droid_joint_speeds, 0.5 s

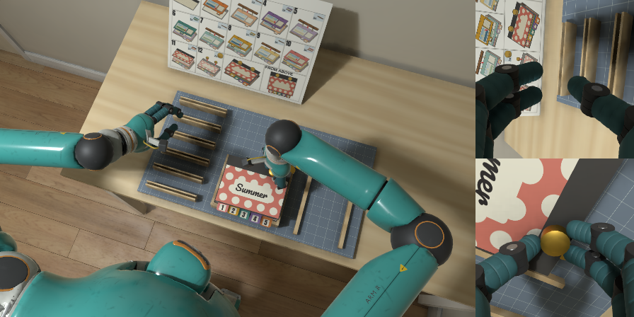R joints 88 51 -79 104 -92 81 -141, 444 -123 903, 0 -1 -100, 85 53 0, 19, tips 0 -20 146, 12 17 147, -12 15 147. L joints 56 70 -52 137 36 -63 79, 467 146 975, 69 -33 -64, -69 -2 -73, 20, tips 0 19 146, 12 -18 147, -12 -18 147. Torso joints 479. Base. Camera 164 -121 1839, 29 10 -95, 31 -95 0

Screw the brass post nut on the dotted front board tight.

[-0.02, -0.01, 0.02, -0.01, -0.01, 0.01, 2.08, 0.99, 0.000, 0.016, -0.005, 0.000, -0.012, -0.003, 0.000, -0.007, -0.005, -0.01, 0.00, -0.01, -0.01, 0.00, 0.00, 0.00, 0.84, 0.000, 0.000, 0.000, 0.000, 0.000, 0.000, 0.000, 0.000, 0.000, 0.002, 0.000, 0.000, 0.000]
